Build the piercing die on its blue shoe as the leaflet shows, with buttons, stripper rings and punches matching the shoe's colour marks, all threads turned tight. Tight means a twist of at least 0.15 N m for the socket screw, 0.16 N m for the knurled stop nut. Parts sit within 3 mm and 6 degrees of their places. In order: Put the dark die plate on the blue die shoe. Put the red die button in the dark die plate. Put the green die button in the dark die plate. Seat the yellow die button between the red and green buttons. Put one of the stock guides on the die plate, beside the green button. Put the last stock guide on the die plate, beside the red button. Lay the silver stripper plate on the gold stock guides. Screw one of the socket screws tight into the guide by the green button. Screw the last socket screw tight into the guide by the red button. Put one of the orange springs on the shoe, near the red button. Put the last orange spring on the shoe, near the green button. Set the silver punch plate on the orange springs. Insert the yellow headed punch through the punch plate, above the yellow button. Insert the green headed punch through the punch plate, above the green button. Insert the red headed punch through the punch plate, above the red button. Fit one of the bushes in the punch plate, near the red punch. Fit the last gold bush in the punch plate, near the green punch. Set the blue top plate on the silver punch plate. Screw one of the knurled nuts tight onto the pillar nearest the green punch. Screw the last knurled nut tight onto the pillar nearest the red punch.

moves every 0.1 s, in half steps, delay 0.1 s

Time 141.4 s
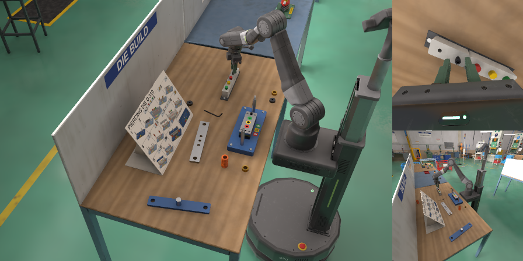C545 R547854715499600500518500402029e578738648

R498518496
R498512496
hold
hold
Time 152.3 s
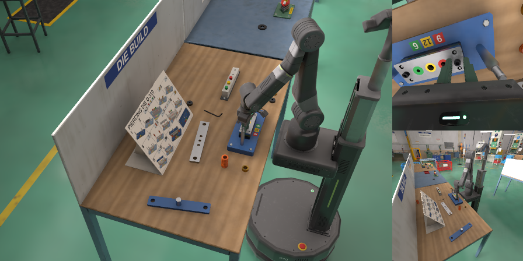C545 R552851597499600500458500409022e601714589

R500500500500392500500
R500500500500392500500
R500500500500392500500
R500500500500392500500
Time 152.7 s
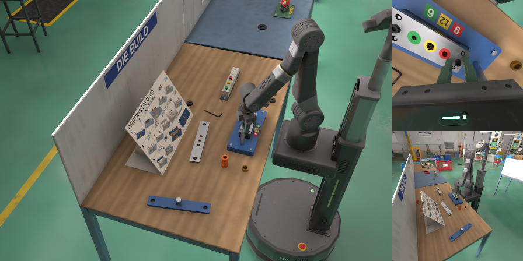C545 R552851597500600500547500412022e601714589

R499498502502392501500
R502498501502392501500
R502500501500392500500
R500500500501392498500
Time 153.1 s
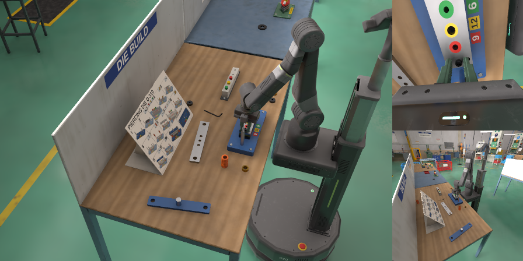C545 R552851597499600500593501464022e601714589

R500500500501394498500
R500500500500394500500
R502500501500392500500
R502500501500392500500
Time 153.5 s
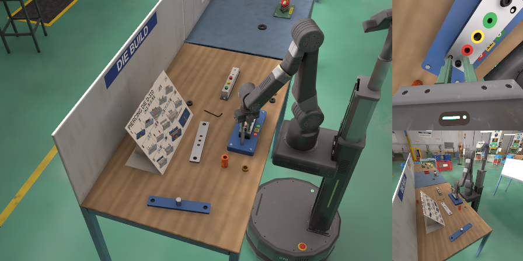C545 R552851597500600500590500543022e600714589

R500498500500392500500
R500498500500392500500
R500500500500400500500
R500500500500438500500
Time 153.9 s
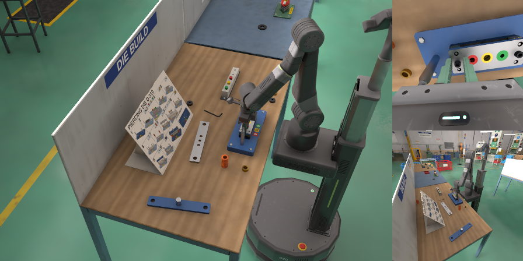C545 R552851597500600500530500595022e601714589

R500500500500478500500
hold
R502500501500500500478
hold
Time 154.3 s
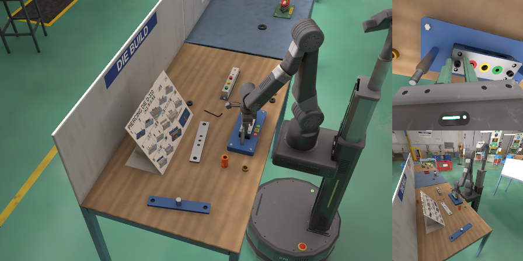C545 R552851597500600500502500600022e600714589

hold
hold
hold
hold
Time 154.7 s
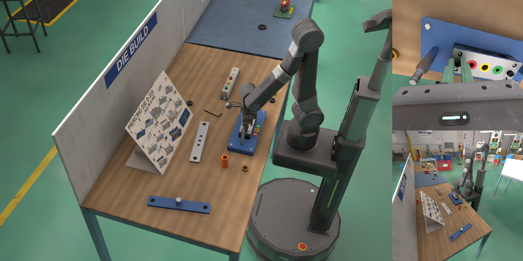C545 R552851596500600500502500600012e601714589

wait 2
R501500503500546500500
R501500503499594502500
R501500503500610500500
R499500502500610500500
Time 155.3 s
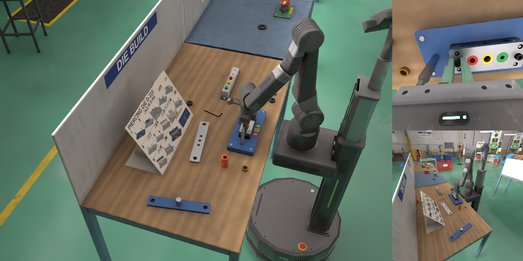C545 R552851597500600500554500584012e601714589

R500498500500610500500
R500498500500612500500
R500498500500612500500
R500498500500610500500
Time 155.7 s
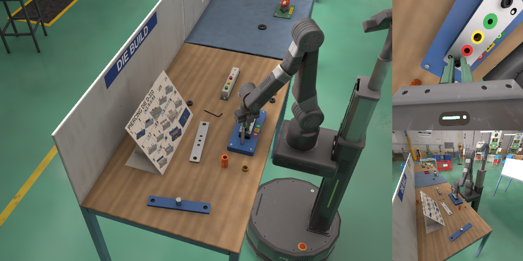C545 R552851597500600500599500515012e601714589

R497498501499610502500
R497498501499610502500
R497498501500610500500
R497498501500610500500
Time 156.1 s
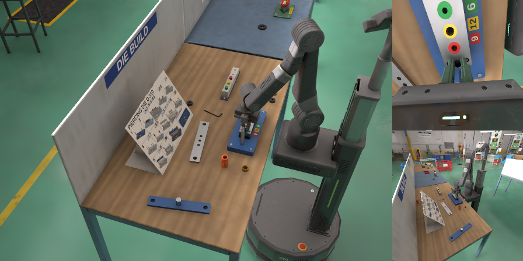C545 R552851597500600500578500437012e600714589

R497498501499612502500
R497498501501612503500
R497498501501610503500
R496498502499610502500
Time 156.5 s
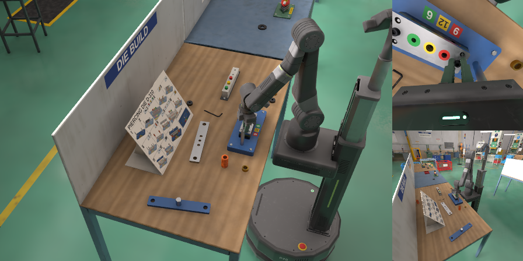C545 R552851596500600501516501401012e601714589

R496498502499610502500
R496498502499610502500
R496498502499610502500
R496498502499612502500
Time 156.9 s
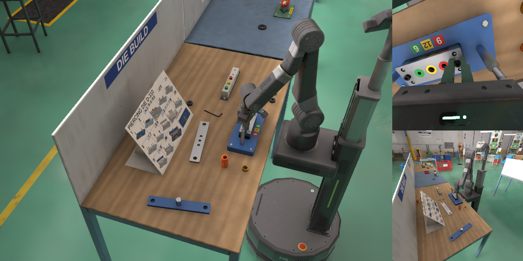C545 R552851596500600500430500429012e601714589

R496498502502612501500
R498498503502610501500
R498498503499610502500
R498498503499610502500
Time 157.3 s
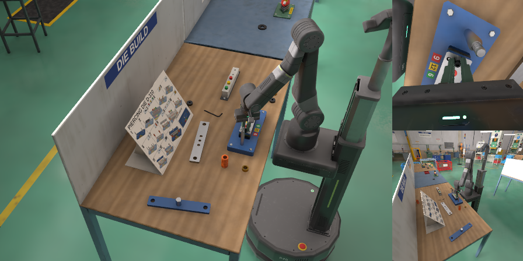C545 R552851596500600500400500494012e600714589

R498498503502610501500
R498498503502610501500
R500498504501610503500
R500498504499604502510
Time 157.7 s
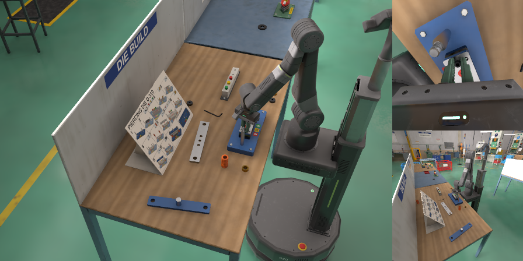C545 R552851596500600500436500577012e600714589

R500498504500564500500
R501498503502522501500
R501498503502504501500
R501498503500492500500
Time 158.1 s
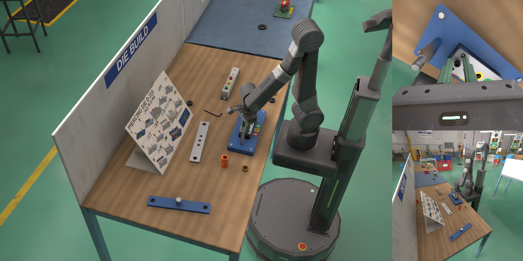C545 R552851597499600500462499592022e601714589

R500498500500452500500
R500500500500412500500
R502500501501394498500
R502500501503390499500
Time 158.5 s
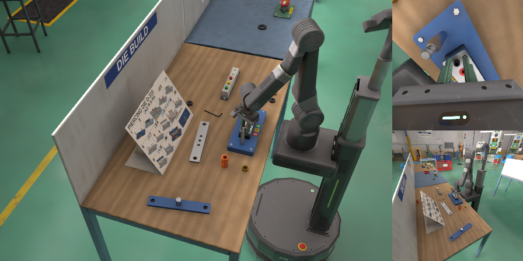C545 R552851597500600500419500558022e601714589

R500500500500388500500
R500500500500390500500
R500500500500390500500
R500498500500390500500
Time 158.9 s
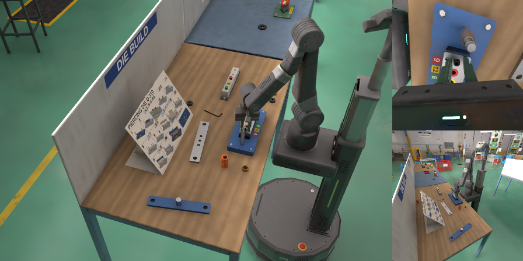C545 R552851597499600500401499489022e601714589

R502498501500390500500
R502500501501390498500
R500500500503388499500
R500500500500388500500
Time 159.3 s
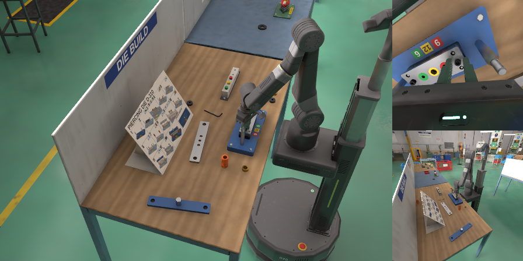C545 R552851597500600500441500419022e601714589

R502500501500390500500
R500500500500390500500
R500500500500390500500
R500500500501390498500
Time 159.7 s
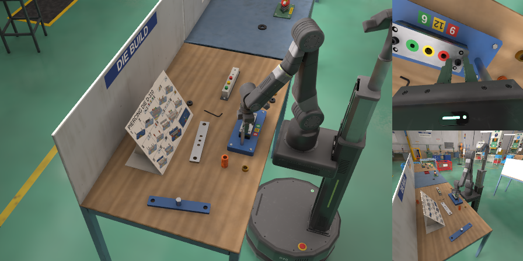C545 R552851597499600500521500402022e601714589

R502498501503390499500
R500498500502388501500
R500500500500388500500
R502500501500390500500
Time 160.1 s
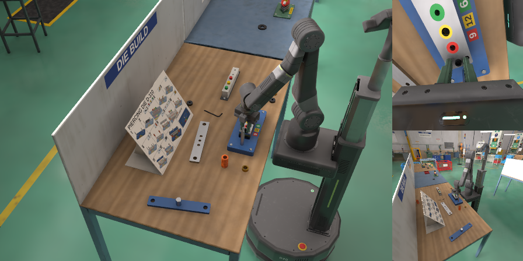C545 R552851597499600500592501460022e601714589

R502500501500390500500
R502500501500390500500
R500500500501390498500
R500498500503390499500
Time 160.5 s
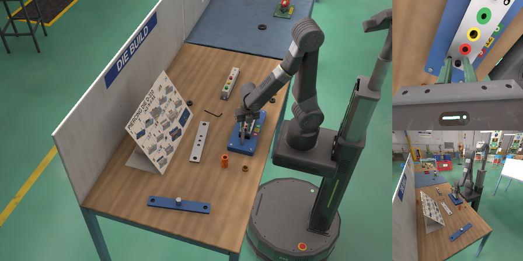C545 R552851597500600500591500541022e601714589

R500500500500390500500
R500500500500388500500
R499500502500388500500
R502498501500398500500
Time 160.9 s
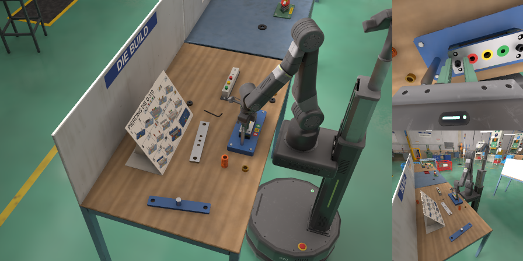C545 R552851597500600500530500595022e601714589

R502500501500436500500
hold
R500500500
R500498500500500500478
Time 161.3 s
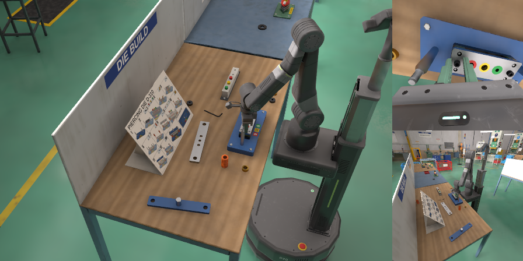C545 R552851597500600500502500600022e601714589

hold
hold
hold
hold
